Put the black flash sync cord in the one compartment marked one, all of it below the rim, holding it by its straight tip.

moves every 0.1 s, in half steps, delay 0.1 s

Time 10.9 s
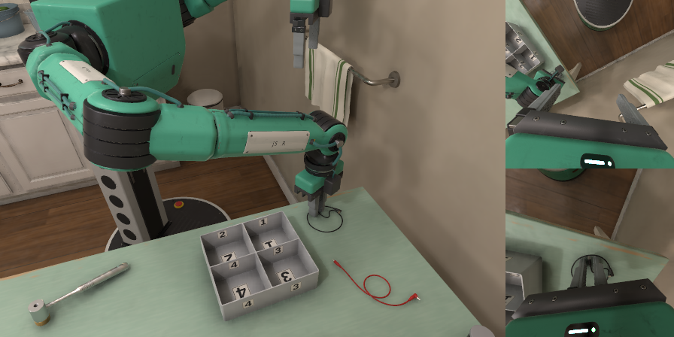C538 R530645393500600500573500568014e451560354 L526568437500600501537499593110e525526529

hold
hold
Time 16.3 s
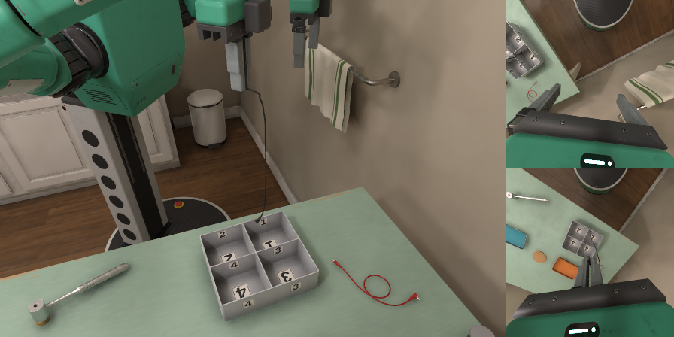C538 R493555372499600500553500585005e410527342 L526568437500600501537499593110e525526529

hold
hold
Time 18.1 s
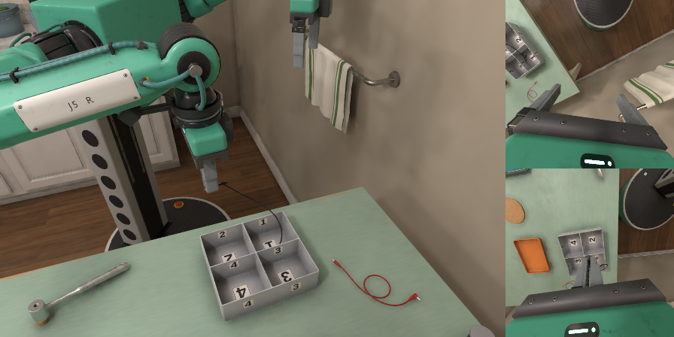C538 R478594357501600501461500592005e389549333 L526568437500600501537499593110e525526529

R496552496500450500500e494512498
R502546492498448500500e502512498
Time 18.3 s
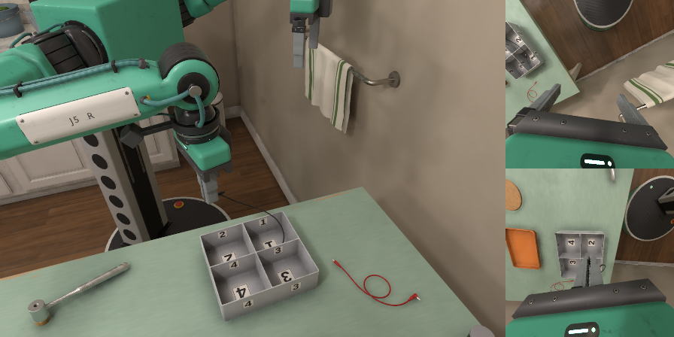C538 R477599357500600501444500583005e388551333 L526568437500600501537499593110e525526529

R504544488498446500500e504512498
R507538484500444500500e506512498
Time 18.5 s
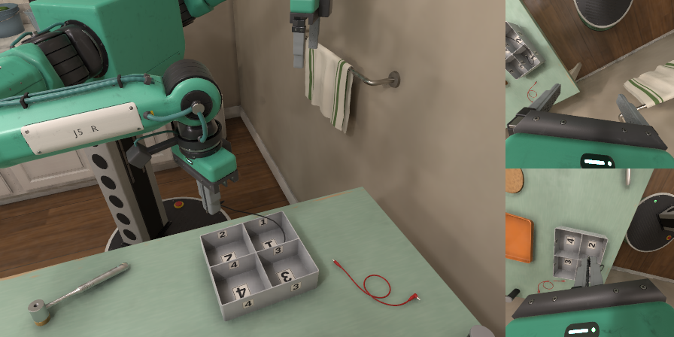C538 R478605356500600500430500571005e388552333 L526568437500600501537499593110e525526529

R509534480500442500500e510506500
R511528474500440500500
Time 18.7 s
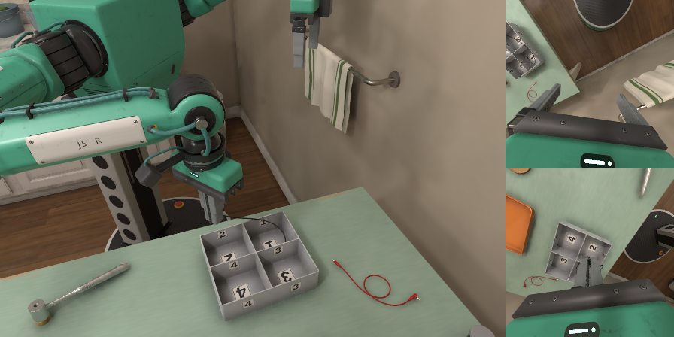C538 R479609354500600501416499555005e388554333 L526568437500600501537499593110e525526529

R513524472498440500500
R519520471500438500500
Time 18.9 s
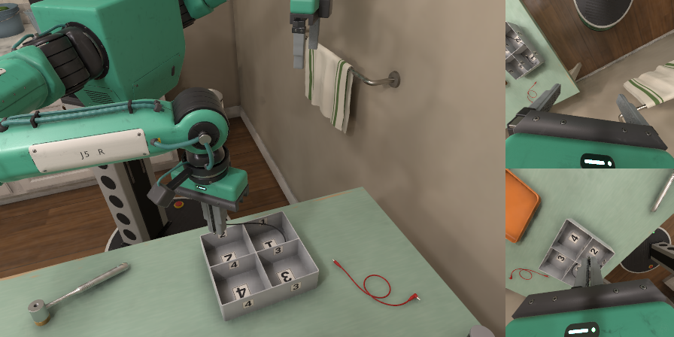C538 R480612351500600501407499536005e389554333 L526568437500600501537499593110e525527529

R523520471500438498500
R529516469500442498500
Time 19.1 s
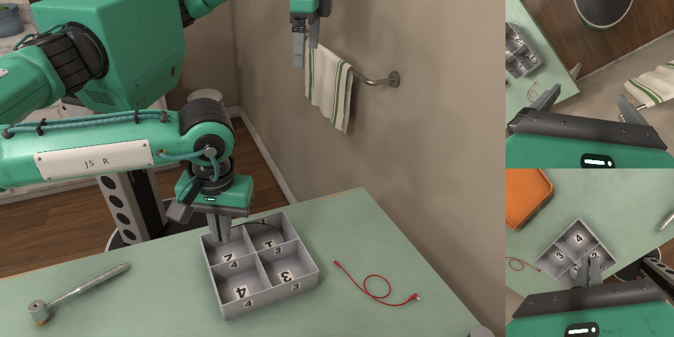C538 R482614347499600501401499514005e390555333 L526568437500600501537499593110e525527529

R535514471498444500500
R543510476498446500500e548496504
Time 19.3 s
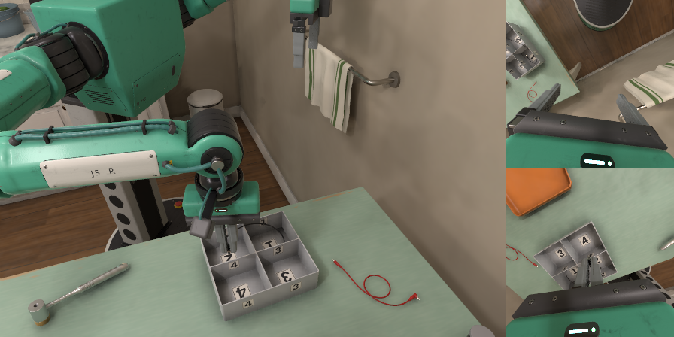C538 R486616344500600501400500494005e392556333 L526568437500600501537499593110e525527529

R551510480498444500500e556492506
R556508490500448498500
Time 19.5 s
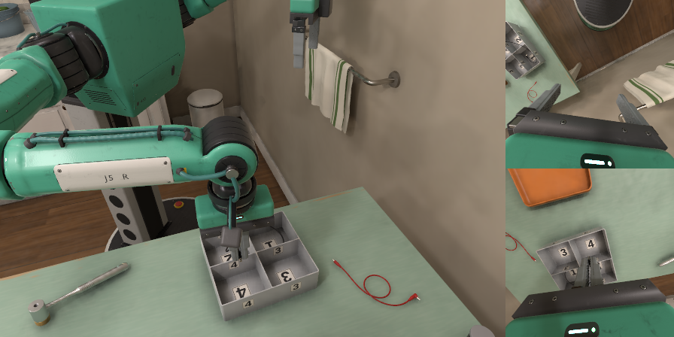C538 R491618341499600501404500474005e397555333 L526568437500600501537499593110e525527529

R560506500500452498500
R566504511498454498500
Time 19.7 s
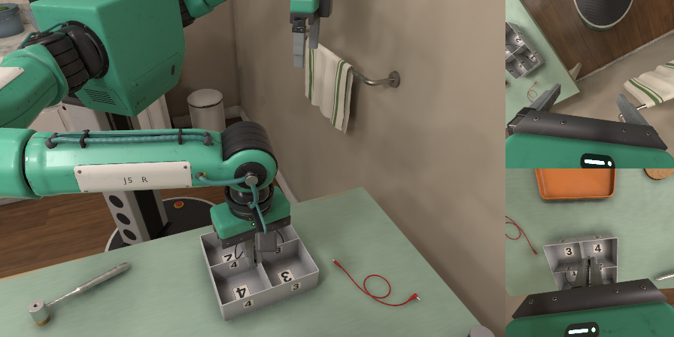C538 R497619340499600501410500456005e403555334 L526568437500600501537499593110e525526529

R569504523498456500500
R571502537500458500500
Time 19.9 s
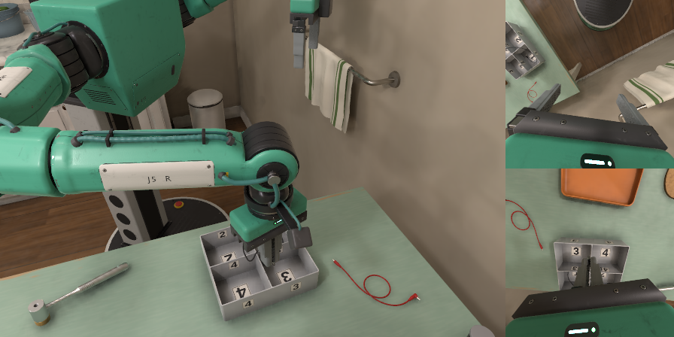C538 R504620341499600501419500442005e409555335 L526568437500600501537499593110e525526529

R568502547500460500500
R560504552498462498500e567498525
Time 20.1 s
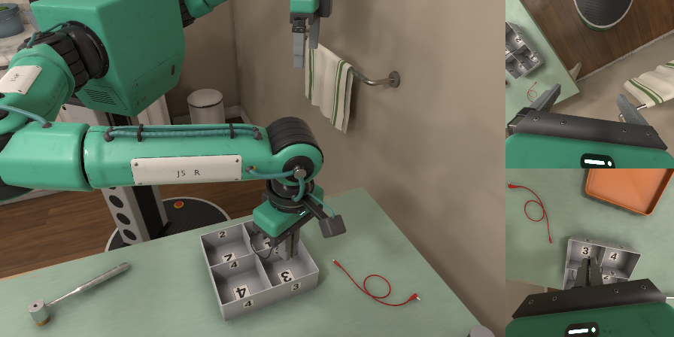C538 R511620345499600501428500430005e417555337 L526568437500600501537499593110e525526529

R550504558498462498500e561498524
R536504561500464500500e551502522
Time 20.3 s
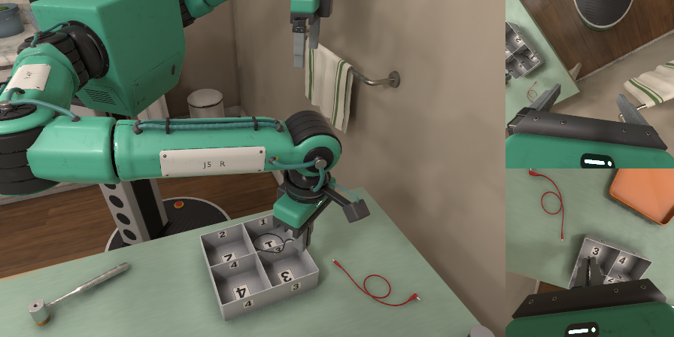C538 R518621350499600500439500421005e424555339 L526568437500600501537499593110e525526529

R522508563500464500500e539506518
R502512558500466500500
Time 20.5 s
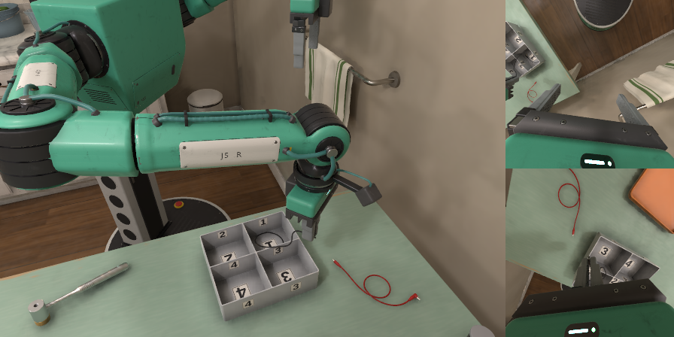C538 R521622357499600500450500414005e429555341 L526568437500600501537499593110e525526529

R484514551500468500500
R464514545500474500500
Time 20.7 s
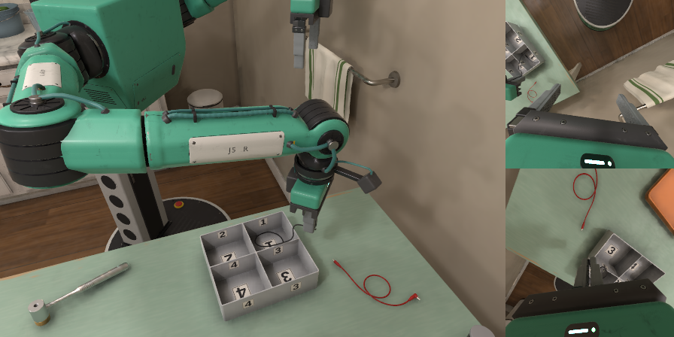C538 R521623362499600500461499408005e431555342 L526568437500600501537499593110e525526529

R449516534500478500500
R439518524502480500500
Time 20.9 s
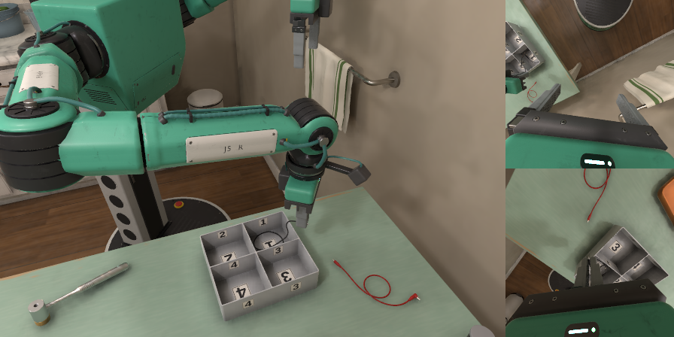C538 R517625367499600499469499405005e430556342 L526568437500600501537499593110e525526529

R439522516502482500500e463506485
R450534510500484500500
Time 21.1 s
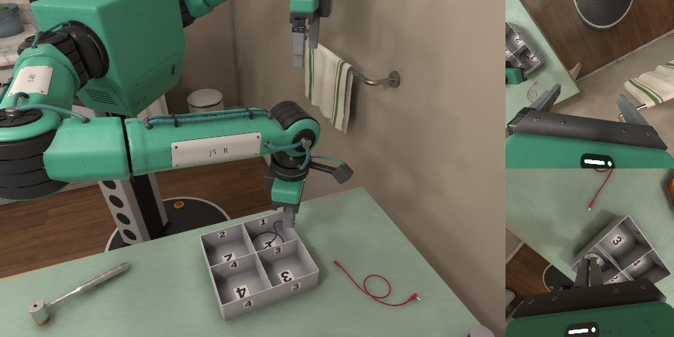C538 R511627368499600500476500403005e425557339 L526568437500600501537499593110e525526529

R462544507500484500500
R474546505500488502500
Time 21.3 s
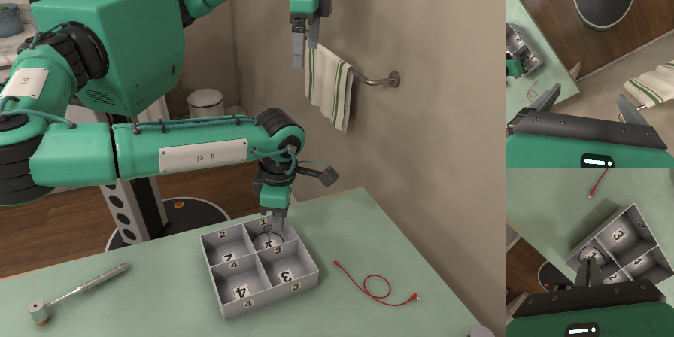C538 R506632369500600500482500402005e421558338 L526568437500600501537499593110e525527529

R482540503500494500500
R490532504500496500500
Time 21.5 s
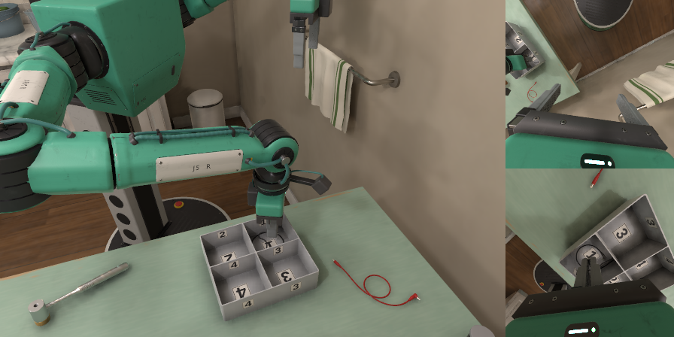C538 R504637369499600500486500401005e419560337 L526568437500600501537499593110e525527529

R494526504
R498520502
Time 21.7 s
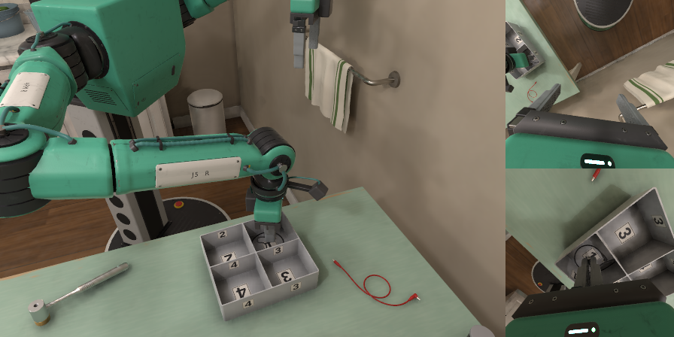C538 R503640370499600500487500401005e419562337 L526568437500600501537499593110e525527529

R500512502
R500506502
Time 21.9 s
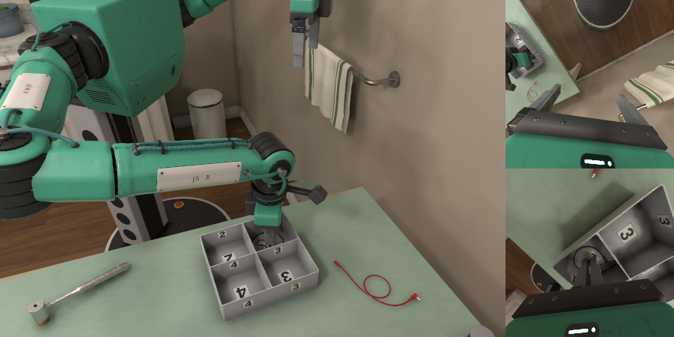C538 R503642369499600500487500401005e419563337 L526568437500600501537499593110e525527529

hold
hold
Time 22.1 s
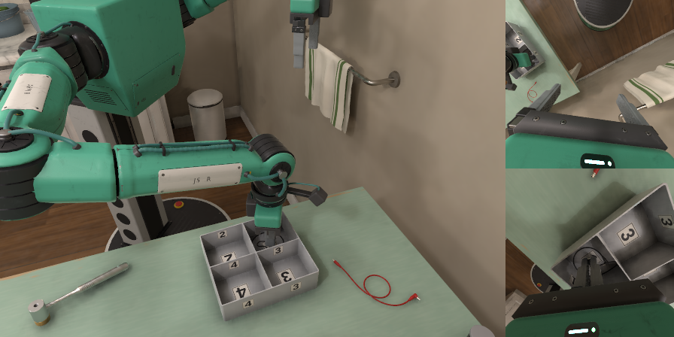C538 R503643369499600500487500401005e419563337 L526568437500600501537499593110e525527529

hold
R500498504500498500511
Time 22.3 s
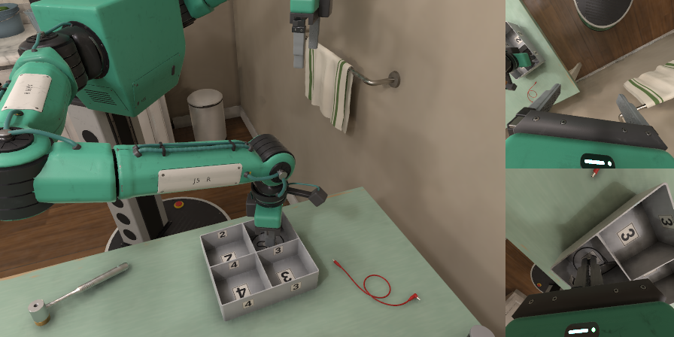C538 R503643369499600500487500401005e419563337 L526568437500600501537499593110e525527529

hold
hold
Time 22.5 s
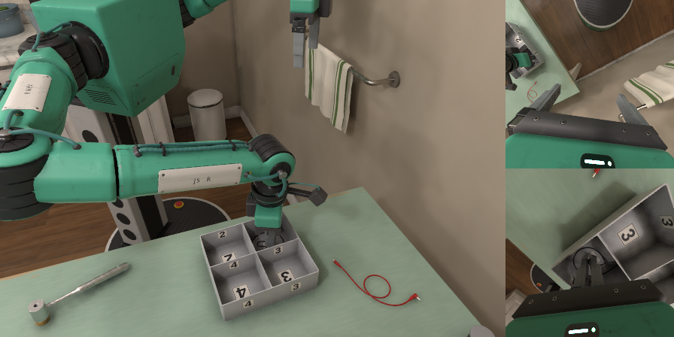C538 R503643370499600500488500401015e419563337 L526568437500600501537499593110e525527529

R498496502
R498492502
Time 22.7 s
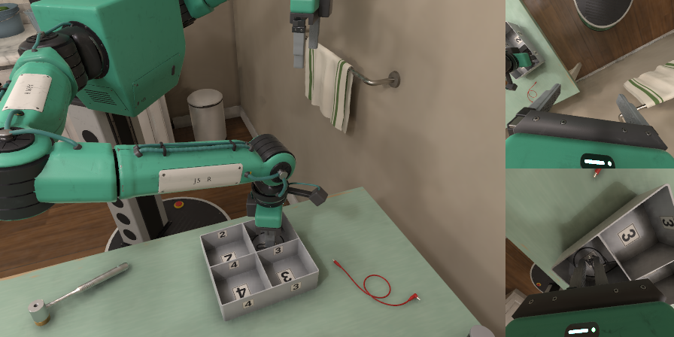C538 R503643370499600500488500401016e419563337 L526568437500600501537499593110e525527529

R498484502500500498500
R498466502
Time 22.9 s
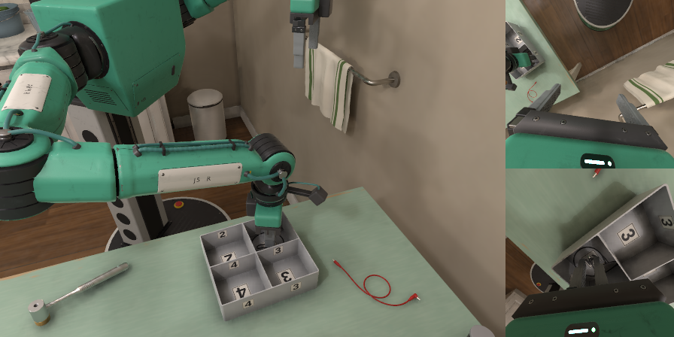C538 R503642370499600500488500401016e419563337 L526568437500600501537499593110e525527529

R498446502e498478500
R500428502e496466500
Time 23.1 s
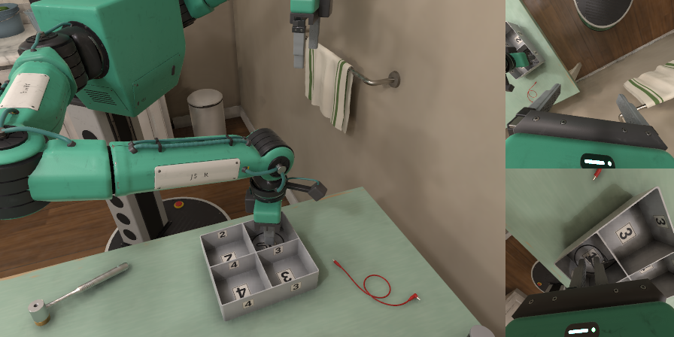C538 R503638370500600501488501401016e418562337 L526568437500600501537499593110e525527529

R500416504
R494410506498500500500
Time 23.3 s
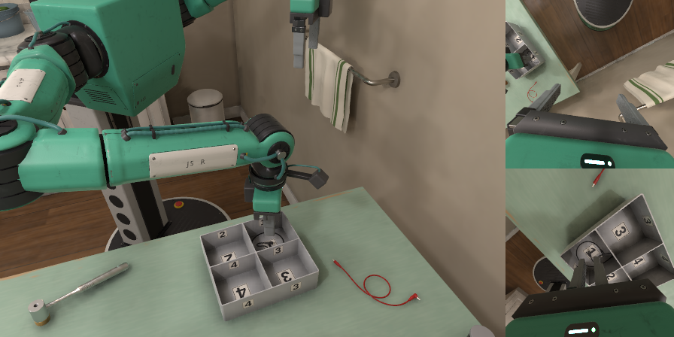C538 R503631369500600500488500401016e417559337 L526568437500600501537499593110e525526529

R484408511
R471416517
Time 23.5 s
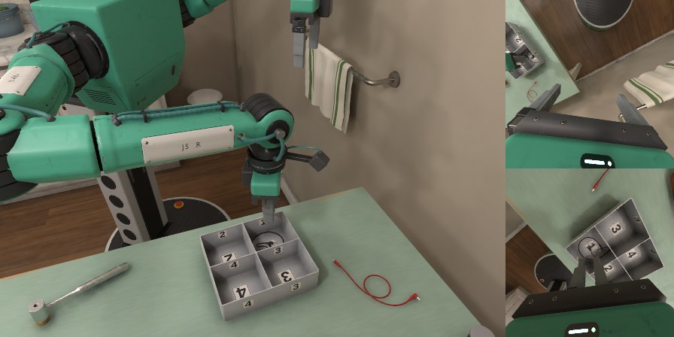C538 R502621370500600500488500401016e416556336 L526568437500600501537499593110e525526529

R461424520
R463438521e478476497
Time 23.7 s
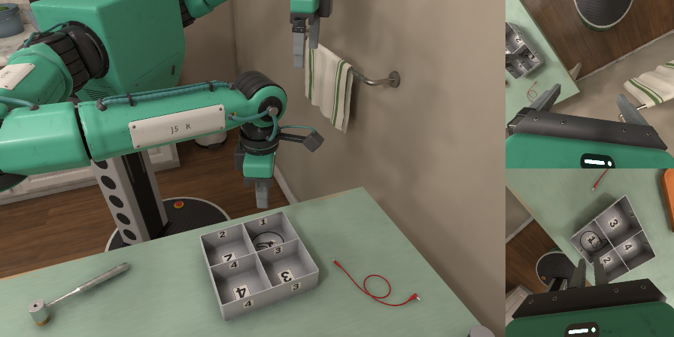C538 R499613372500600500488500401016e414553336 L526568437500600501537499593110e525526529

R473456517
R486476511
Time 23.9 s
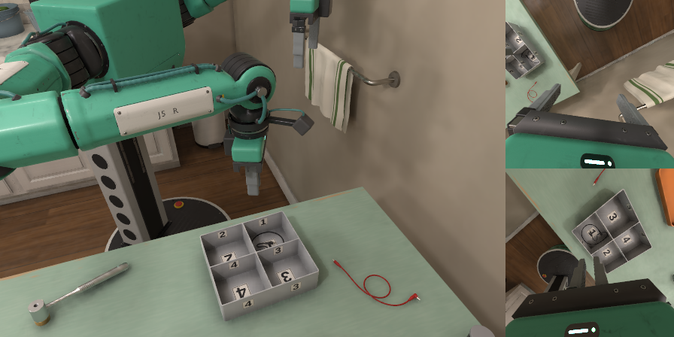C538 R495607373501600500488500401016e411550336 L526568437500600501537499593110e525526529

hold
hold
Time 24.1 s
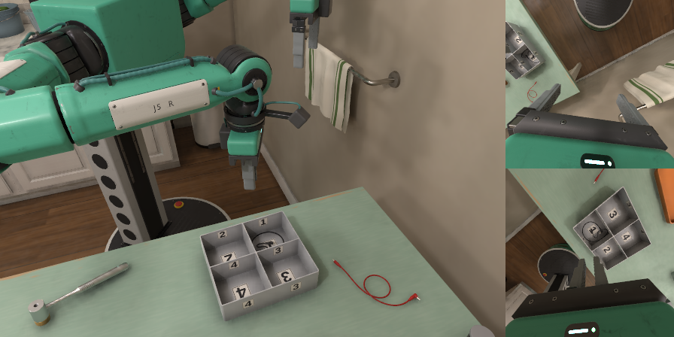C538 R494605374500600500488500401016e410549336 L526568437500600501537499593110e525526529

R498498502
hold
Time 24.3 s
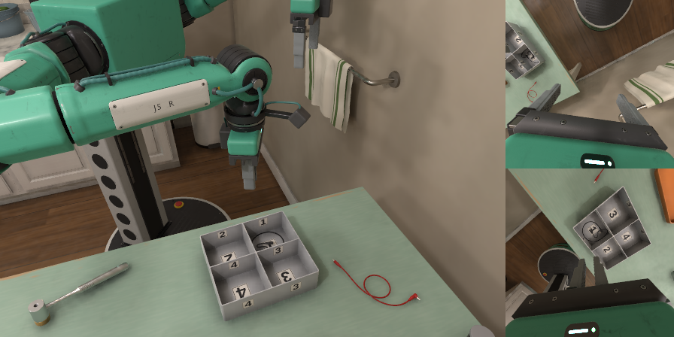C538 R494605374500600500488500401016e410549336 L526568437500600501537499593110e525526529

hold
hold
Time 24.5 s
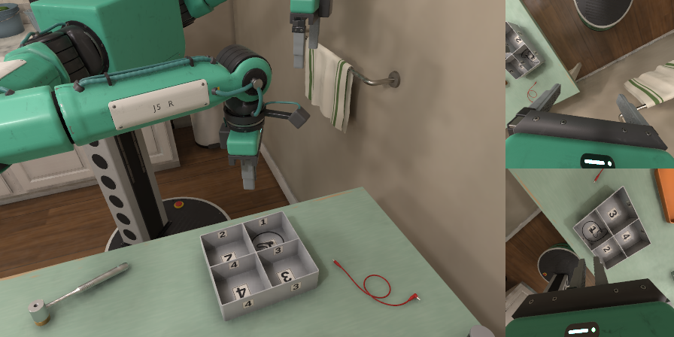C538 R494605374500600500488500401016e409549335 L526568437500600501537499593110e525526529

hold
hold
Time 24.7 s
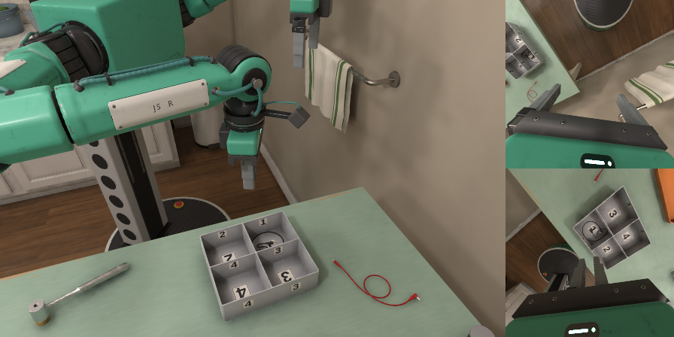C538 R494605374500600500488500401016e409549335 L526568437500600501537499593110e525526529

hold
hold
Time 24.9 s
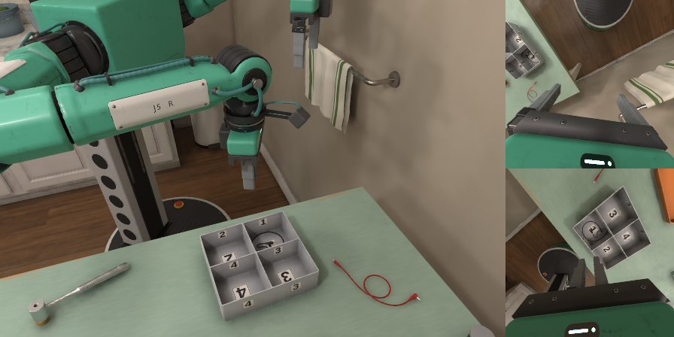C538 R494605374500600500488500401016e409549335 L526568437500600501537499593110e525526529

hold
hold
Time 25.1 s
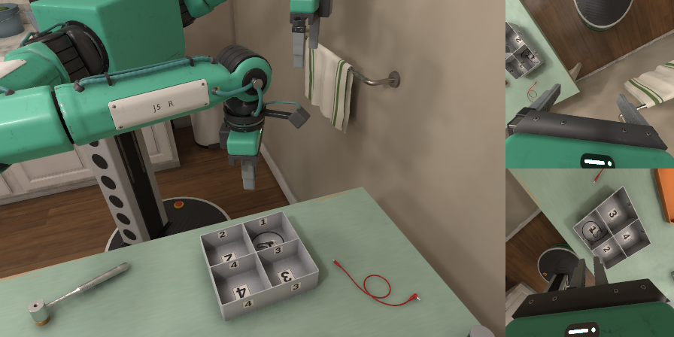C538 R494605374500600500488500401016e409549335 L526568437500600501537499593110e525526529

hold
hold
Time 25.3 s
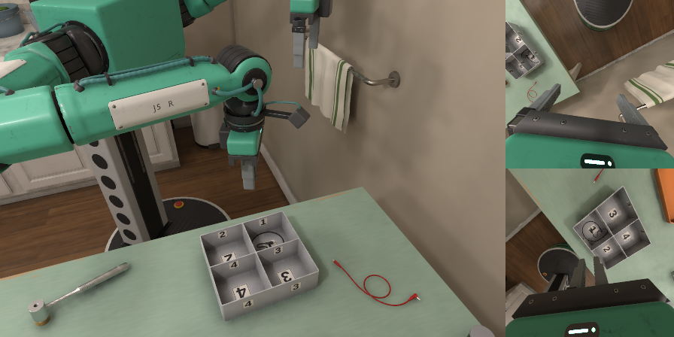C538 R494605374500600500488500401016e409549336 L526568437500600501537499593110e525526529

done
